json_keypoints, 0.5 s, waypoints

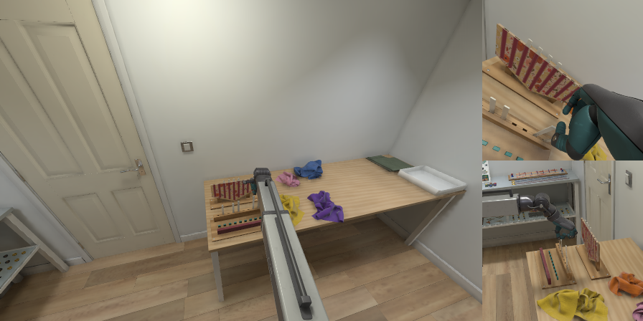R 774 -105 999, -6 1 -100, 99 -9 -6, 2, tips 17 32 104, 18 63 105, 6 36 86, -8 31 78, -18 32 70. Base. Camera 42 149 1694, 83 -20 -51, -23 -97 0
{"arm": {"points": [781.0, -106.4, 1119.1, 762.7, -104.5, 999.9, 785.1, -106.5, 998.6], "thumb": [17.1, 32.3, 103.9], "index": [18.1, 63.5, 104.9], "middle": [6.3, 36.1, 86.2], "ring": [-8.3, 31.3, 78.3], "little": [-18.1, 32.2, 70.1]}, "base": [0.0, 0.0, 0.000]}

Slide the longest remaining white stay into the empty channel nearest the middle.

{"arm": {"points": [775.0, -113.8, 1115.2, 756.4, -112.3, 996.2, 778.6, -114.3, 994.8], "thumb": [17.2, 32.3, 103.9], "index": [18.1, 63.7, 104.7], "middle": [6.2, 35.8, 85.7], "ring": [-8.3, 31.2, 77.6], "little": [-17.8, 32.4, 70.5]}, "base": [0.0, 0.1, 0.000]}
